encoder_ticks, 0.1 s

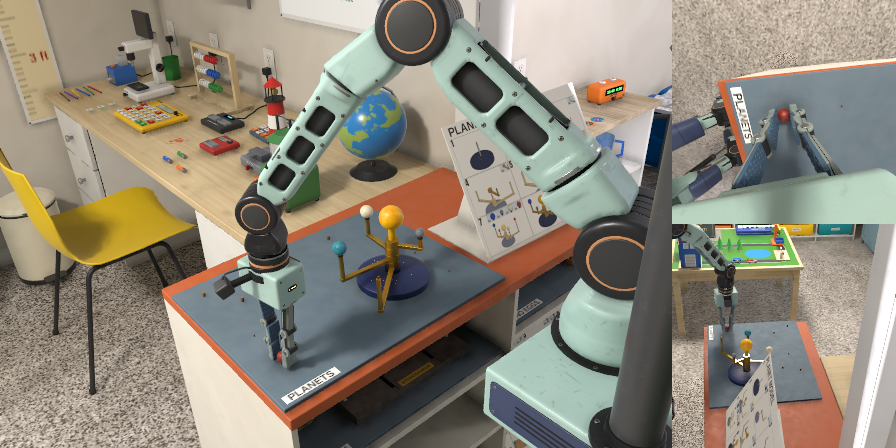R joints -20 43 14 102 -15 37 -58, 459 256 38, 0 1 -100, 99 17 0, 20. Torso joints 321. Camera -286 645 747, 71 -50 -49, -60 -79 -7
1817,2534,2202,3210,1880,2467,1392,20,321

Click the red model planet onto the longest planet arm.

1817,2534,2202,3210,1880,2467,1392,10,321
